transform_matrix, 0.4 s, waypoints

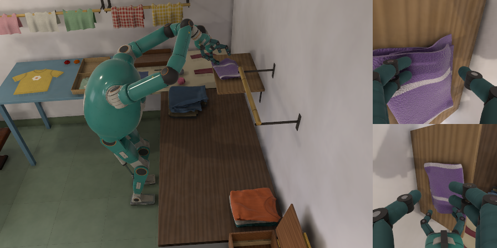R 596 -55 1289, 65 0 -76, -76 -1 -65, 40, tips 0 -29 145, 12 28 146, -12 28 147. L 667 93 1173, 61 -1 -79, 79 0 61, 70, tips 0 44 145, 12 -43 147, -12 -43 146. Base. Camera 376 -1605 2170, 2 74 -67, 100 -6 -5
right matrix: 0.005 -0.763 0.646 0.596 -1.000 -0.010 -0.004 -0.055 0.009 -0.646 -0.763 1.289; gripper: 0.040; thumb: 0.000 -0.029 0.145; index: 0.012 0.028 0.146; middle: -0.012 0.028 0.147
left matrix: 0.002 0.792 0.610 0.667 1.000 0.004 -0.009 0.093 -0.009 0.610 -0.792 1.173; gripper: 0.070; thumb: 0.000 0.044 0.145; index: 0.012 -0.043 0.147; middle: -0.012 -0.043 0.146
base: 0.000 0.000 0.000

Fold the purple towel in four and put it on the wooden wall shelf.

right gripper: 0.041; index: 0.012 0.029 0.147; middle: -0.012 0.029 0.147
left matrix: 0.003 0.793 0.610 0.647 1.000 0.003 -0.010 0.088 -0.010 0.610 -0.793 1.171; gripper: 0.075; index: 0.012 -0.047 0.147; middle: -0.012 -0.047 0.147
